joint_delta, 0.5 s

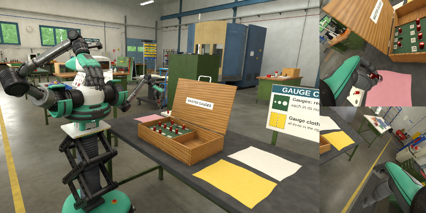R joints 144 52 -88 96 -84 98 -135, 470 -210 441, 0 0 -100, 100 0 0, 96, tips 15 -12 123, 21 106 124, 4 106 125, -13 107 122, -28 104 102. L joints 144 147 -78 130 77 -105 2, 161 562 203, 0 1 -100, -87 -50 -1, 9, tips 15 -32 124, 24 -54 125, 6 -59 125, -11 -43 56, -22 -42 51. Torso joints 224. Base. Camera 1242 -667 573, -64 73 -25, 75 66 3

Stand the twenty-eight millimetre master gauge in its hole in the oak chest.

R498501499502499498501500 L427386432580531571687491t501485495i498506498m499510495r500500500l500500500 T501 B500500500
